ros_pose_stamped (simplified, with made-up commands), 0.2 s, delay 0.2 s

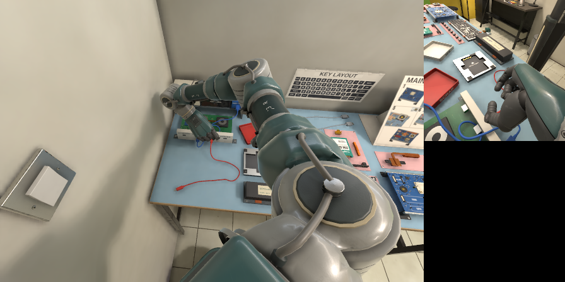R 445 -379 101, -17 -49 -86, -97 25 5, 10, tips 17 29 107, 18 66 108, 6 43 74, -10 40 66, -22 39 60. Base. Head -42 55. Camera 108 -53 719, 42 -38 -82, -67 -74 0
pose: {position: {x: 0.4448, y: -0.3786, z: 0.1012}, orientation: {x: 0.596, y: -0.758, z: 0.145, w: 0.224}}
gripper: {position: 0.0105}
thumb: {thumb_x: 0.0175, thumb_y: 0.0288, thumb_z: 0.1067}
index: {index_x: 0.0176, index_y: 0.0656, index_z: 0.1076}
middle: {middle_x: 0.0058, middle_y: 0.0430, middle_z: 0.0739}
ring: {ring_x: -0.0098, ring_y: 0.0399, ring_z: 0.0658}
little: {little_x: -0.0216, little_y: 0.0393, little_z: 0.0598}
base: {forward: 0.0000, left: 0.0000, turn_left: 0.000}
head: {pan: -0.739, tilt: 0.960}

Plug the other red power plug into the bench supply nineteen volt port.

pose: {position: {x: 0.4308, y: -0.3606, z: 0.0970}, orientation: {x: 0.476, y: -0.838, z: 0.109, w: 0.245}}
thumb: {thumb_x: 0.0176, thumb_y: 0.0294, thumb_z: 0.1064}
index: {index_x: 0.0180, index_y: 0.0650, index_z: 0.1077}
middle: {middle_x: 0.0057, middle_y: 0.0431, middle_z: 0.0741}
ring: {ring_x: -0.0099, ring_y: 0.0400, ring_z: 0.0658}
little: {little_x: -0.0213, little_y: 0.0393, little_z: 0.0595}
base: {forward: 0.0000, left: -0.0001, turn_left: 0.000}
